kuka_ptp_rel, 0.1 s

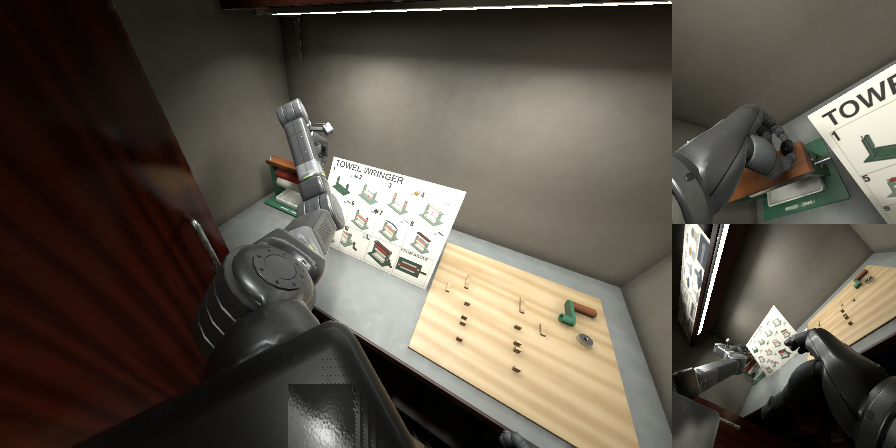R joints -31 12 -3 138 -86 58 -163, 197 -21 182, -28 96 6, 96 27 3, 96, tips 15 -12 123, 21 106 124, 4 106 125, -13 107 122, -28 104 102. L joints 52 45 57 68 -4 -98 -39, 318 774 210, 0 0 -100, -82 -58 0, 12, tips 16 -27 124, 15 -64 125, 7 -45 63, -10 -42 57, -22 -41 51. Torso joints 391. Base. Head 63 41. Camera 27 77 591, 34 67 -66, 89 -45 0

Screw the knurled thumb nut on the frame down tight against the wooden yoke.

L: PTP_REL {A1 2.19, A2 3.75, A3 -2.26, A4 -7.47, A5 3.88, A6 -1.37, A7 -7.43}
L: GRIP(0.0)
L: SET_ring({ring_x 0.4, ring_y -1.7, ring_z -0.7})
